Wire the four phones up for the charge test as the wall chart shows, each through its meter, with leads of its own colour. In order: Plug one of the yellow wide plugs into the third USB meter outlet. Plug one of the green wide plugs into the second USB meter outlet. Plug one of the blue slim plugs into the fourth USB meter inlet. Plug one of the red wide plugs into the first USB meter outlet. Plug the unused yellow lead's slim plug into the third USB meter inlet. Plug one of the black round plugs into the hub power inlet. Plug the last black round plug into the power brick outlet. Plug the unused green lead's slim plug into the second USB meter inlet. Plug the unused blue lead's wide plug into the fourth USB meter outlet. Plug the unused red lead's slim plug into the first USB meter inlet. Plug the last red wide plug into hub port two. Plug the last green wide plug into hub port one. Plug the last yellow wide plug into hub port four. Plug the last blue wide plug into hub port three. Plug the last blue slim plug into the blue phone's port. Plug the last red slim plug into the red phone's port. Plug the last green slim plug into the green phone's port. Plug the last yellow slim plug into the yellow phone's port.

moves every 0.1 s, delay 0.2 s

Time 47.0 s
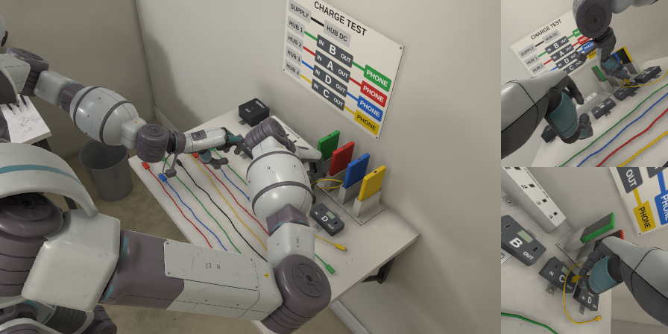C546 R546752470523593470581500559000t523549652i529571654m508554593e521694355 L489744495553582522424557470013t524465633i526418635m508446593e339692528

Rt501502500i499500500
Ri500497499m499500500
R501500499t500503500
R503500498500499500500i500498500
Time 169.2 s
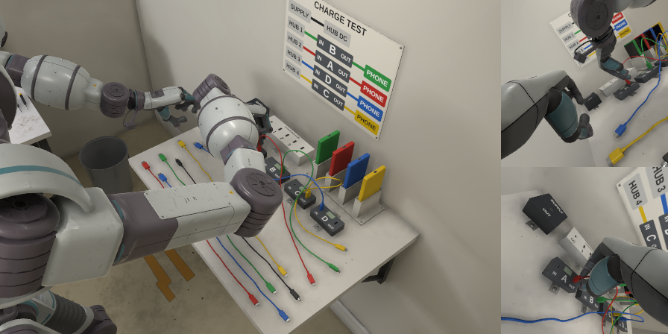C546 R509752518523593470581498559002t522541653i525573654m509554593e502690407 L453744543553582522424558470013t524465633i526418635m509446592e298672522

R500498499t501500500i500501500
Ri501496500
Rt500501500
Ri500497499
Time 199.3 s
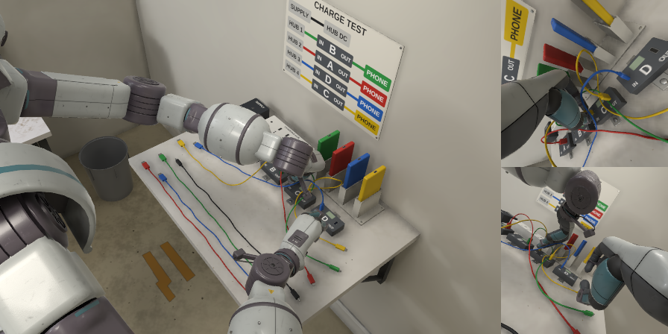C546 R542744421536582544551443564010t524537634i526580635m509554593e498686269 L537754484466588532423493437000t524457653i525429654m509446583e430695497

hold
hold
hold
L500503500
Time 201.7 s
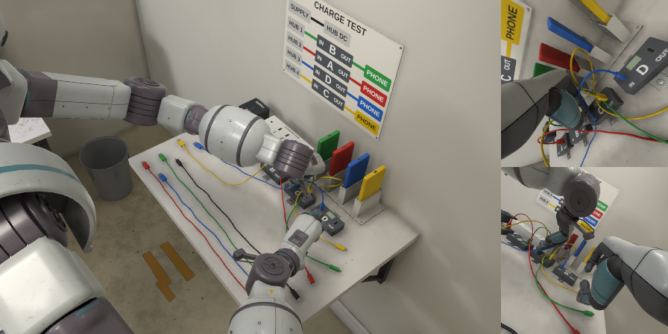C546 R542745421536582544551443564010t524537634i526580635m509554593e498686269 L537756483467588533420493440000t526457653i525429654m509446583e429695498

hold
Lt495502500i499495501m500499510
Lt494505500i498492501
Lt494505500i498492501
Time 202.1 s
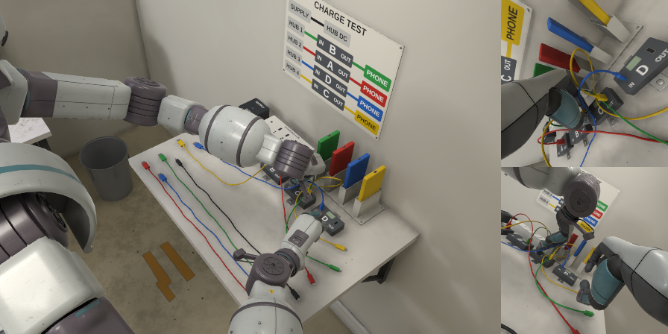C546 R542744422536582545551443564010t524537634i526580635m509554593e498686269 L537756483467588533420493440000t525457653i525428655m509446585e429695497

Li499496500
Lt500501500i500500499
L500499500t501500500
Lt502499500i500501500
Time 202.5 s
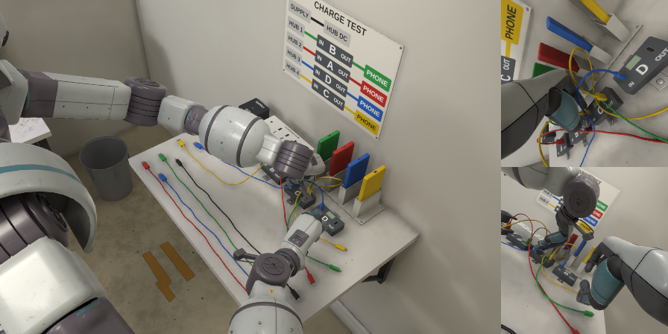C546 R543744422536582545551442564010t524537634i526580635m509554593e498686269 L537756483467588533420493440008t520461653i523421655m509445593e429695497

L500499500
L500498500
L498495503499500497500
L495491505498499493500
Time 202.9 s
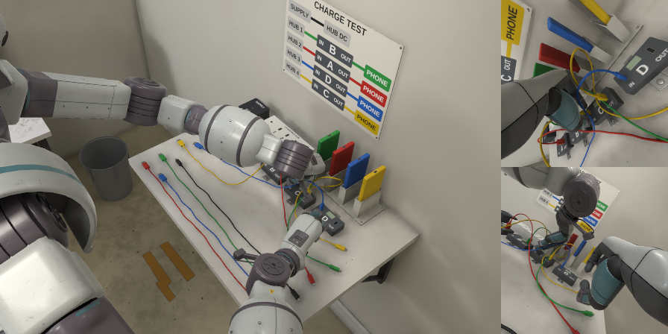C546 R543744422536582545551443564010t524537634i526580635m509554593e498686269 L537756483467588533420493440006t521461653i523422655m509445593e429695498

L493490507497499492500
L494491506498499493500
L497495504499500495500
L499499501499500498500m499501500
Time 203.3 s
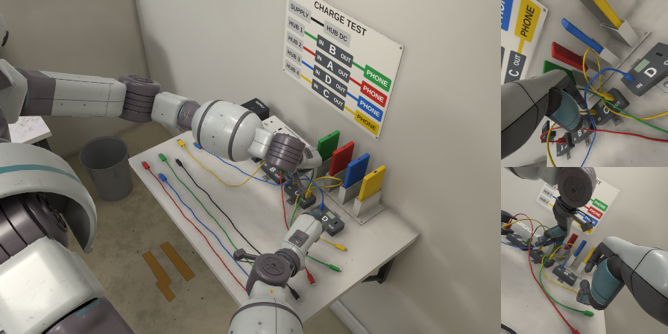C546 R542744422536582545551442564010t524537634i526580635m509554593e498686269 L535752485475592530420498440006t521461653i523423655m509445593e424695501

hold
hold
hold
hold
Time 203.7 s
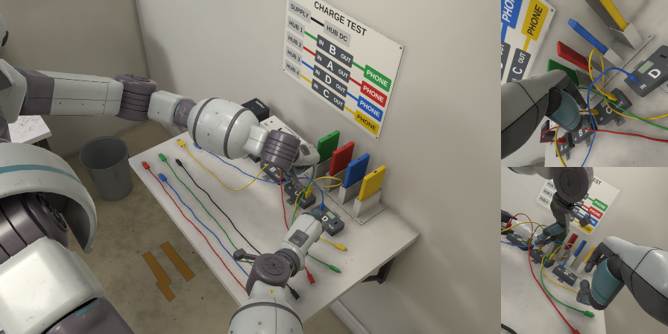C546 R543744422536582544551443564010t524537634i526580635m509554593e498686269 L535751486477593530420500440006t521461653i523423655m508446593e421696503

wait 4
Lt501496500i502503500
Lt502491499i503508498
L500500500t502491499
Lt502490498i502508498
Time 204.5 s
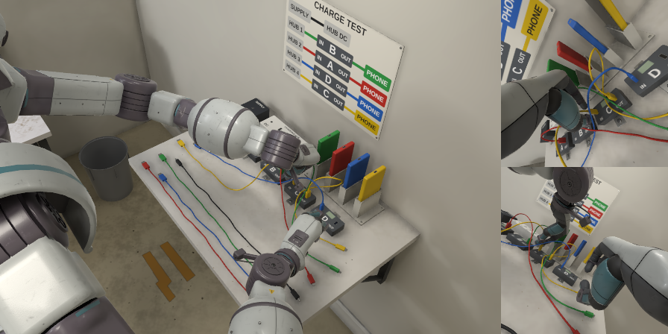C546 R542744422536582544551443564010t524537634i526580635m509554593e498686269 L535751486477593530420500440002t522458653i525425655m508446593e421696503

Lt502490497i502508497
Lt502488496
Lt502487496i502508497
hold
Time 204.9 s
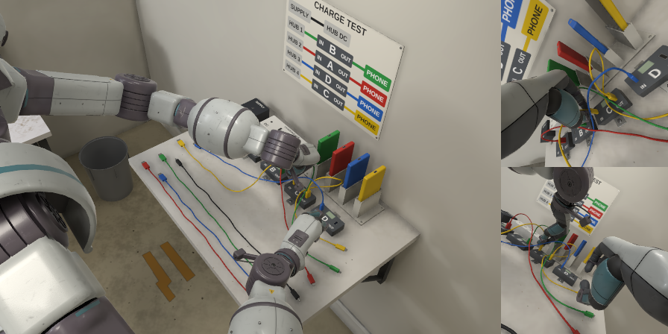C546 R542744422536582544551443564010t524537634i526580635m509554593e498686269 L535751486477593530420500440000t524450652i527431653m508446593e421696503

Lt502489496i501508497
Li501508497
Lt503490496
hold
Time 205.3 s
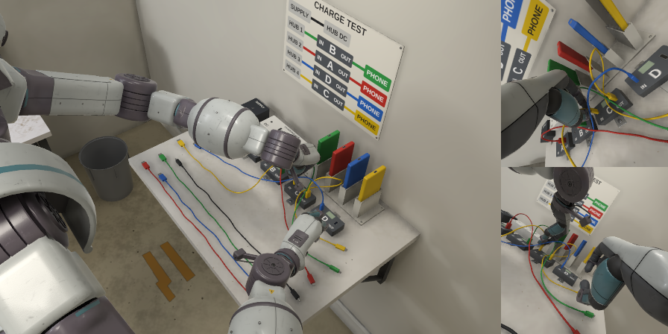C546 R542745422536582544551443564010t524537634i526580635m509554593e498686269 L535751486477593530420500439000t524448651i529430653m508446593e421696503

hold
hold
Li500506498
hold
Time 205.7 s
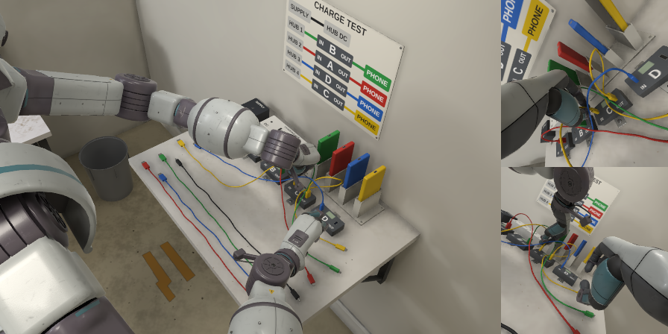C546 R542745421536582544551443564010t524537634i526580635m509554593e498686269 L535751486478593530420500440000t525445650i530432653m508446593e421696503

hold
hold
hold
hold
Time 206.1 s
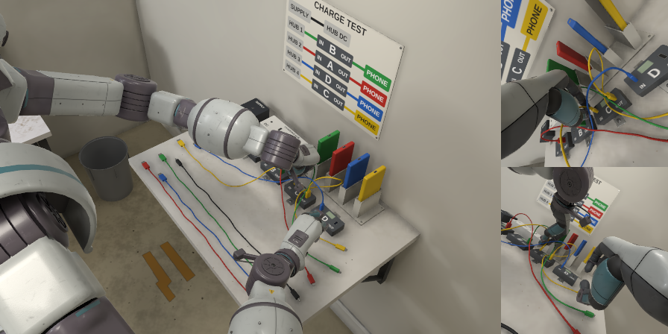C546 R542745422536582544551443564010t524537634i526580635m509554593e498686269 L535751486477593530420500440000t524445650i531431653m508446593e421696503

hold
hold
Lt498509502i497502499
Lt497516503i494492502
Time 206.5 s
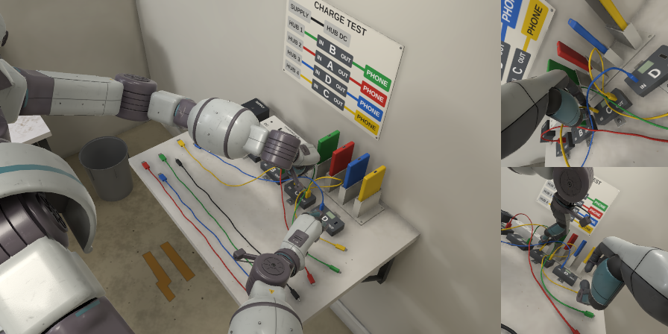C546 R542744422536582544551443564010t524537634i526580635m509554593e498686269 L535751486477593530420500440000t524445650i531431653m508446593e421696503

Li494492502
hold
Li498498500
L501500499
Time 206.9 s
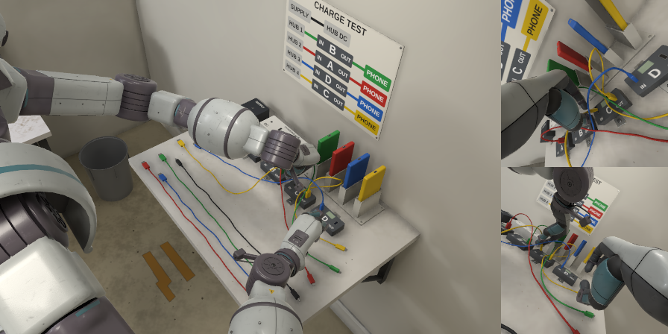C546 R542744422536582544551443564010t524537634i526580635m509554593e498686269 L535751486477593530420500440004t521460653i525424655m508446593e421696503

L504500496
L508499493
L507499494501500500500
hold
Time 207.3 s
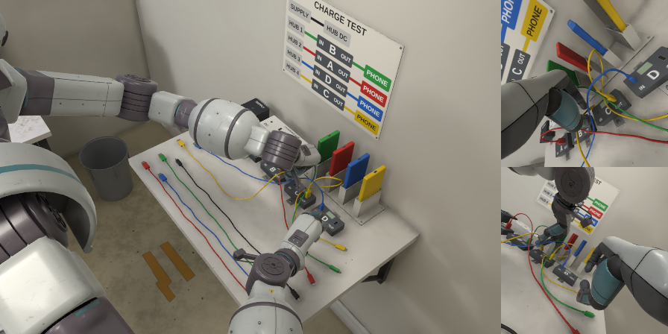C546 R542744422536582544551443564010t524537634i526580635m509554593e498686269 L536751485477593530420500440005t522461653i524424655m508446593e422696503

hold
hold
hold
hold
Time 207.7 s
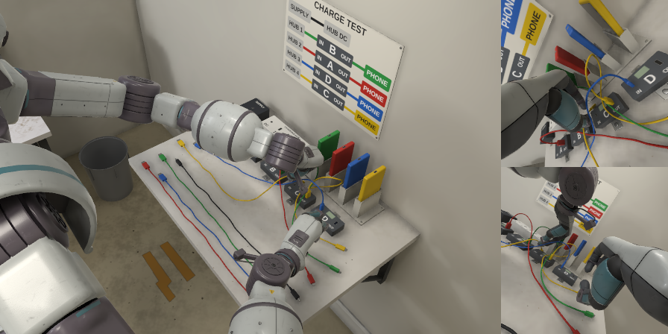C546 R542744422536582544551443564010t524537634i526580635m509554593e498686269 L537751484477593530420500439005t522461653i524424655m508446593e424696501

hold
hold
hold
Rt500499499 Lt500503500i500496500
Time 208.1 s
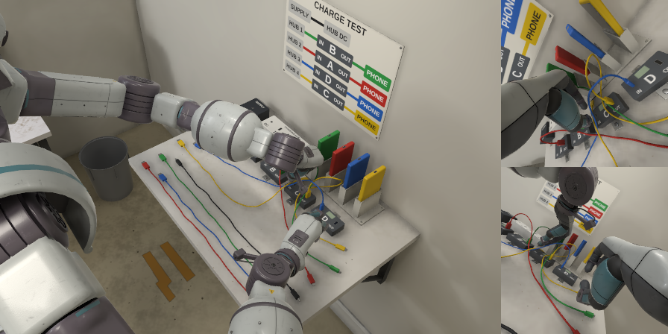C546 R543745422536582544551443564010t524537634i526580635m509554593e498686269 L537751484477593530420500440005t522461653i524424655m508446593e424696501

Rt500502499i500498499m500500499 Lt500506500i499493500
Rt500501500i500499500m500501500 Lt500506500
Ri500499500
Rt500503499i500496499m500500498
Rt500501500i500499500m500500501
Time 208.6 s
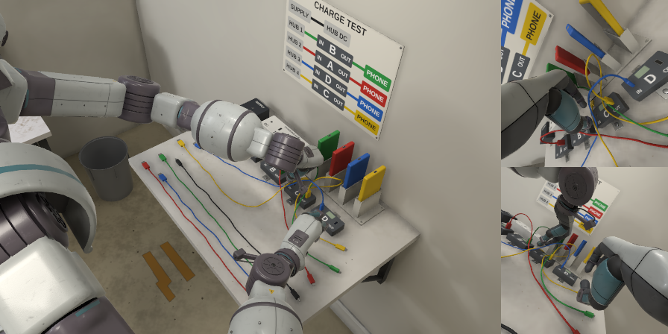C546 R542745422536582544551443564009t524538633i526579635m509554592e498686269 L537751484477593530420500440014t521466653i523417655m508446593e424696501

Rt500501500i500499500m500500501 L501495498
Ri500501501 L503487496
L505474491e509489501
L506462486e514484501
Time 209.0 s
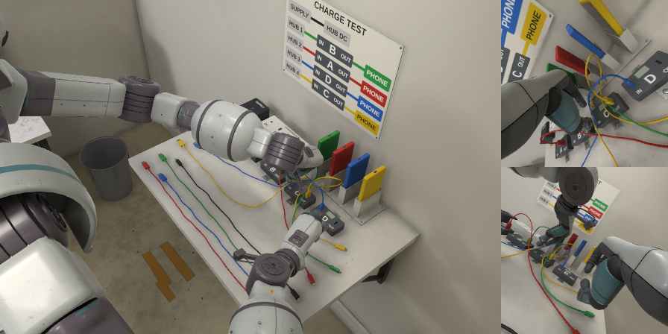C546 R542745422536582544551443564006t524539633i526577635m509554593e498686269 L537751484477593530420500439015t521467653i523417655m508446593e424696501

R500500500 L500455485500501499500e508484506
L488455490500503496500
L471467500499505492500
L454481512499506488500
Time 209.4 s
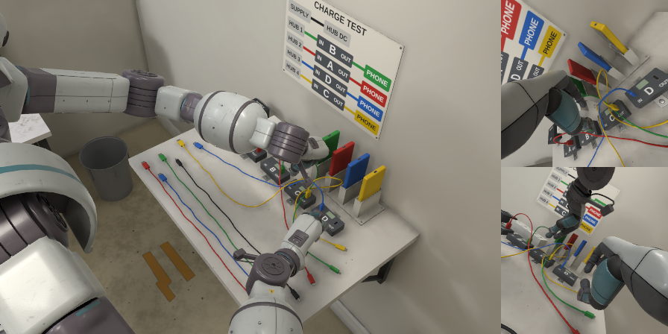C546 R543745421536582545551443564006t524539633i526578635m509555593e498686269 L538734478479593531420502441015t521467653i523417655m508446593e427689504

L443494520499507485500e425509543
L439499523499508484500e415506542
L441503523499509484500e409502537
L443509525498509484500e404500531
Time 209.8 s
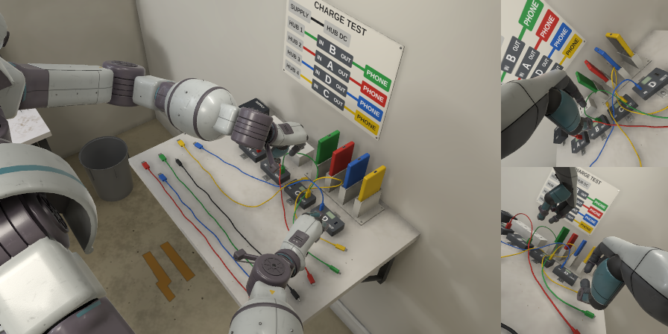C546 R542745422536582545551443564006t524539633i526578635m509555593e498686269 L524727481496595531416514447015t521467653i523417655m508446593e408692516

R497499504498496500500 L447516528498509484500e401496524
R491497512495489500500 L450522531499508484500e402492516
R487495519493484499500 L453527533499508483500e405488508
R485496521491482500500 L455531534498509483500e410487502
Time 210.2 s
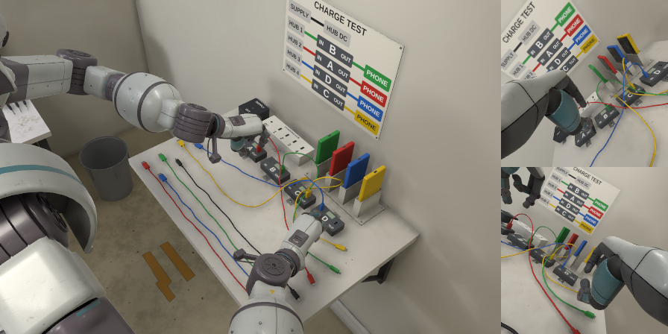C546 R541744423535583545548444567006t524539633i526578635m509555593e501684270 L500731493525592529416536459015t521467653i523417655m508446593e361691530

R484497521491482500500e525481517 L459531531498509485500e422487497
R485495521491482500500e523483518 L465526526499508487500e439489494
R484496521491481500500e523483521 L476517518500505491500
R485497520491481501500e526480524 L487511508
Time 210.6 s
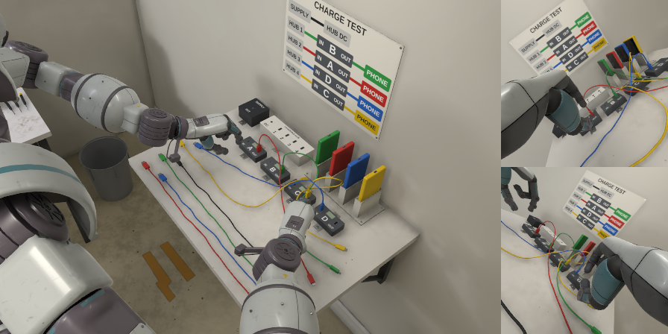C546 R536743430526587542532451581006t524539633i526578635m509555593e508678275 L485740504545586524421551466015t521467653i523417655m508446593e336687530

R487498521492481501500e527478527
R488500522491481501500e528478531
R488501523491481500500e527478536
R488503523491481500500e526479539
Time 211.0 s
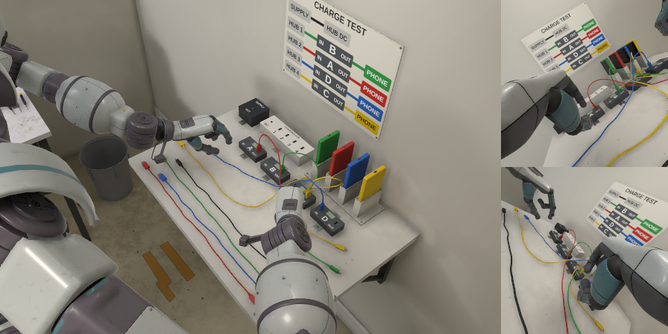C546 R529742438516591537509461592006t524539633i526578635m509555593e517672284 L479744508553582522424557470015t521467653i523417655m508446593e326685529

R490504524491482501500e526477543
R491507524491482501500e524479546
R493508524491482500500
R494510524490481500500
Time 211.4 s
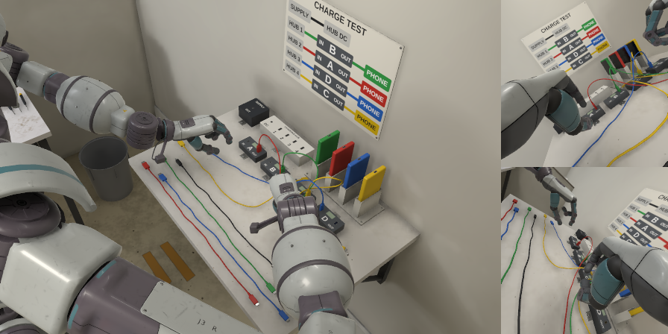C546 R524744448508596528482474595006t524539633i526578635m509555593e530662304 L479745509553582522424557470015t521467653i523417655m508446593e326685529

R493511525490481500500
R493510525491481500500
R493511525491482500500
R494510525491482500500
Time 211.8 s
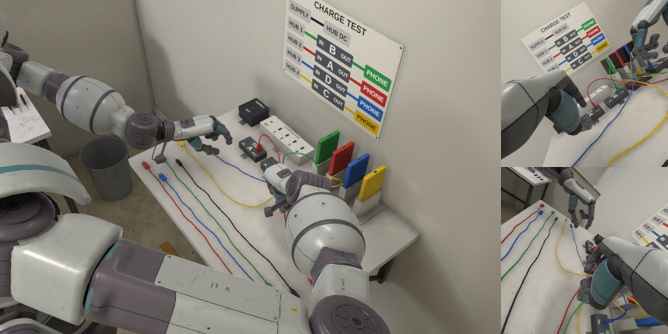C546 R521748458502599516457486589006t524539633i526578635m509555593e535662323 L479744509553582522424557470015t521467653i523417655m508446593e326685529

R494510525492483500500
R494510523492484499500e500504549
R495508517494488499500e500501538
hold
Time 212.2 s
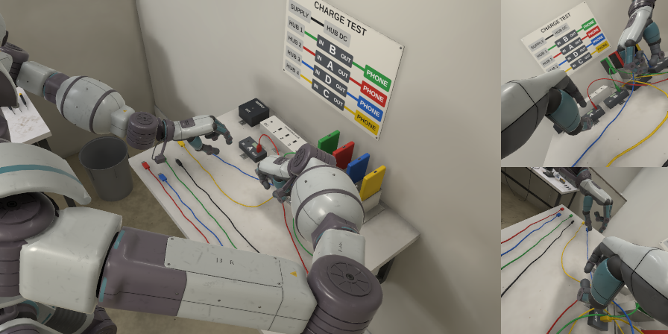C546 R518752467500600505436496577006t524539633i526578635m509555593e535666343 L479744509553582522424557470015t521467653i523417655m508446593e326685529

R500501501499499500500
hold
hold
hold
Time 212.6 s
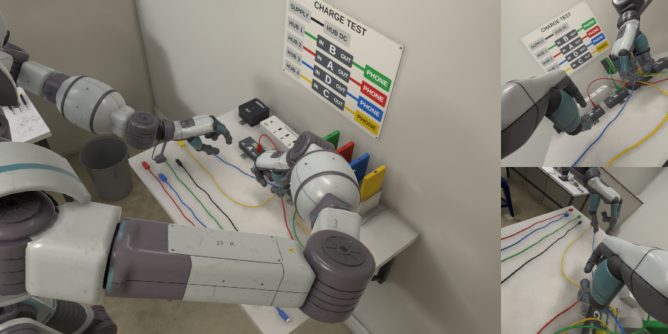C546 R517754471500600501430499571006t524539633i526578635m509555593e535665348 L479745509553582522424557470015t521467653i523417655m508446593e326685529

hold
hold
hold
R500511498500501500500
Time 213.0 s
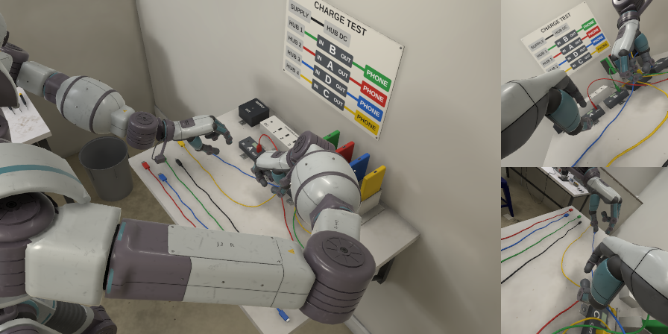C546 R518754471500600501430499571006t524539633i526578635m509555593e535665348 L479744509553582522424557470015t521467653i523417655m508446593e326685529

R501523496499502499500
R501532496499502499500
R502528498500502499500e496512502
R501523499e496509503
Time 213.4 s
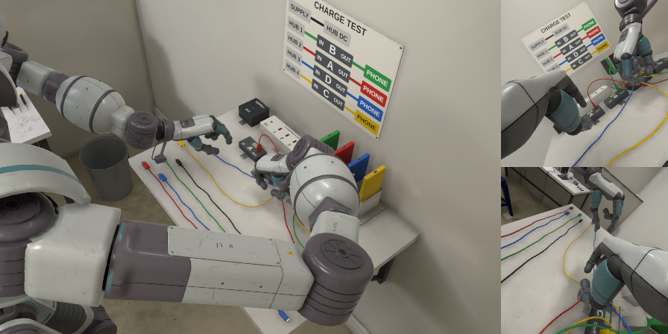C546 R517758470500600500431500572006t524539633i526578635m509555593e535668348 L479744509553582522424557470015t521467653i523417655m508446593e326685529

R500515500
R500507500
R499504499
hold
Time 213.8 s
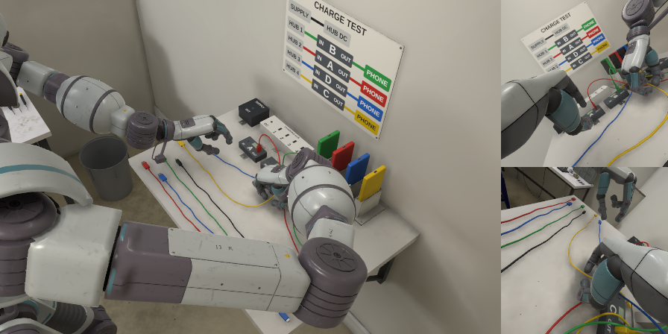C546 R518767469501600500432501574006t524539633i526578635m509555593e533672349 L479744509553582522424557470015t521467653i523417655m508446593e326685529

hold
Rt500501500i500498500
Rt500505500i500495500
hold
Ri501495500
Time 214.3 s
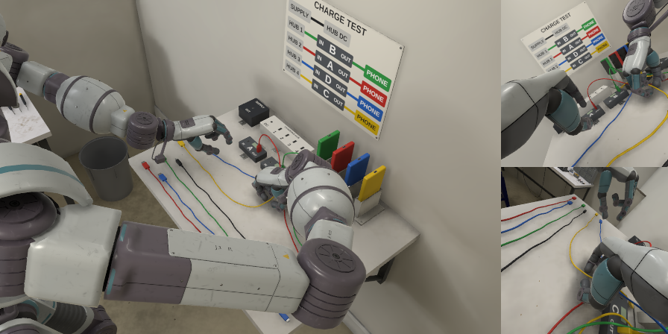C546 R518768469501600500432501574005t524540633i526577635m509555593e533672349 L479744509553582522424557470015t521467653i523417655m508446593e326685529

Rt500503500i501495500
Ri501495500
Rt500503500i500495500
Rt500504500i500495500
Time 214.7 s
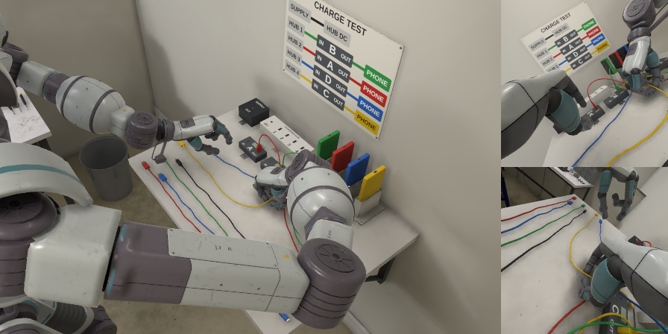C546 R518768469501600500432501574000t524544633i527571636m509555593e533672349 L479744509553582522424557470015t521467653i523417655m508446593e326685529

Rt500504500i501495499
Rt500505500i501495499
Rt501502498i501497498
Rt501505497i501494497m500500497
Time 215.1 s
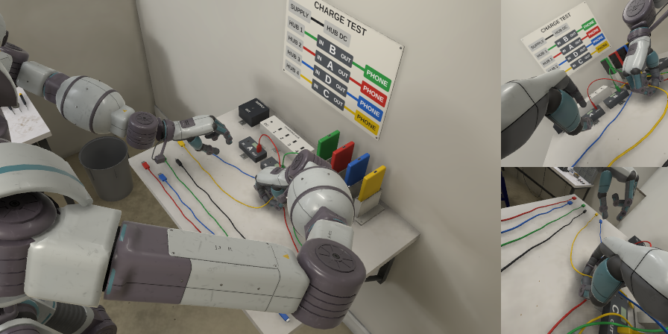C546 R518768469501600500432501574000t524547634i528566636m509555593e533672349 L479744509553582522424557470015t521467653i523417655m508446593e326685529

Rt501507496i501492495m500499496
Rt501508496m500499496
R500499500m500500496
R500497500m500500496
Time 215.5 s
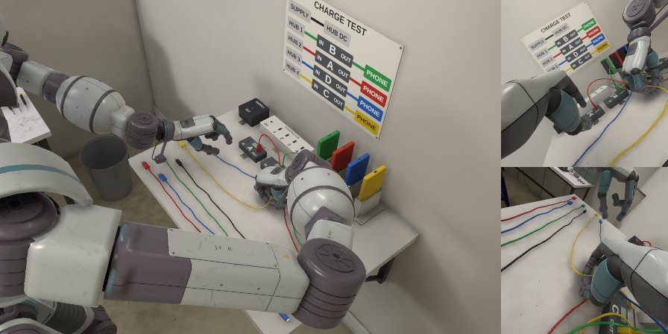C546 R518768469501600500432501574000t524547633i528565636m509554590e533672349 L479744509553582522424557470015t521467653i523417655m508446593e326685529

R500493500m500500496
R500488500m500500496
R500484500m500500496
R500483500m500500496
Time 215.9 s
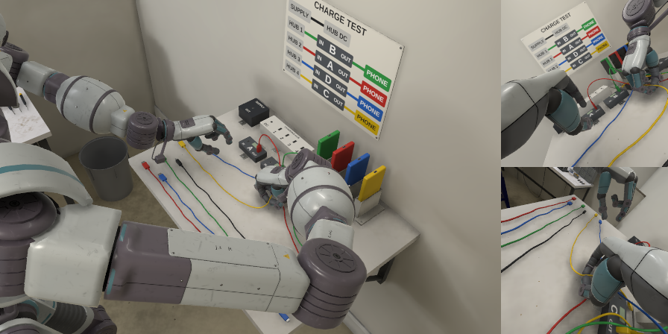C546 R518767469501600500432501574000t524547633i528565635m509554585e533672349 L479744509553582522424557470015t521467653i523417655m508446593e326685529

R500484501
R500490501m500501498
R500496500m500501498
Rm500501499
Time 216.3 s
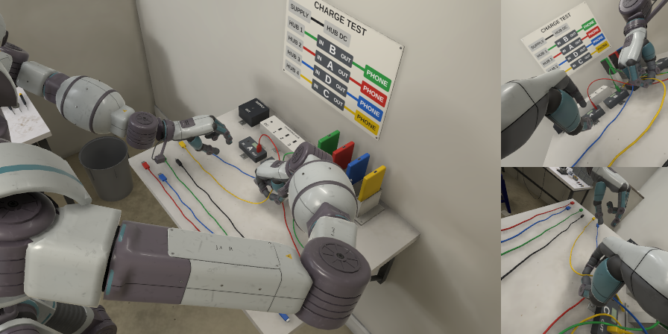C546 R518760469501600500432501574000t524547633i528565635m509554580e534668347 L479744509553582522424557470015t521467653i523417655m508446593e326685529

Rm500501499
hold
hold
R500492500500505501500e503492496
R500484499500510501500e505485491
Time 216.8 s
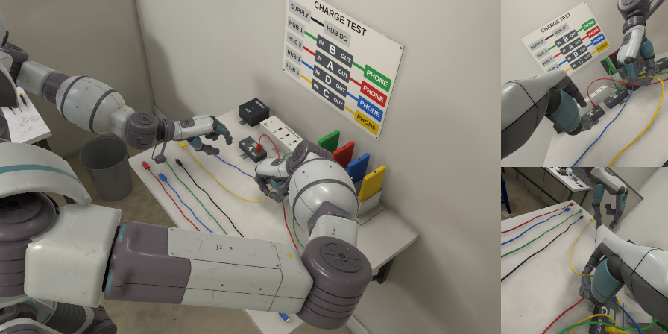C546 R518760469501600500432501574000t524547633i528565635m509556578e534668347 L479744509553582522424557470015t521467653i523417655m508446593e326685529

R500474498500514500500
R498470497500517500500
R498468497500519500500
R498468496500519500500
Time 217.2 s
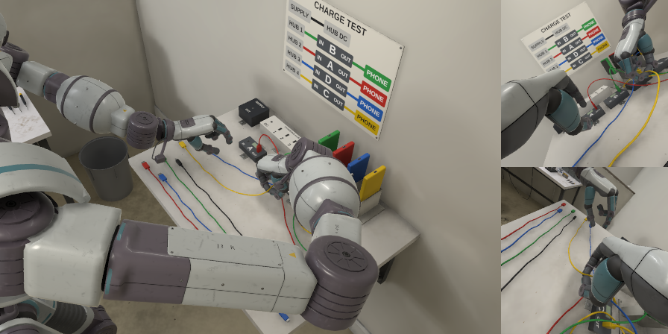C546 R518754469501600500441500581000t524548633i528565635m509556578e536663344 L479744509553582522424557470015t521467653i523417655m508446593e326685529

R497473494500519500500
R496477492501519500500e503480483
R495484491500519500500
R496487491500520500500
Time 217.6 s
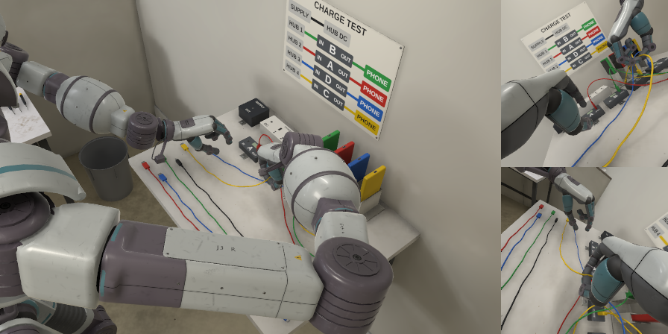C546 R517741467501600500465500594000t524548633i528565635m509556578e538654336 L479744509553582522424557470015t521467653i523417655m508446593e326685529

R496491491500520500500
R496491490500520500500
R495492490500520500500
R494493489500520500500
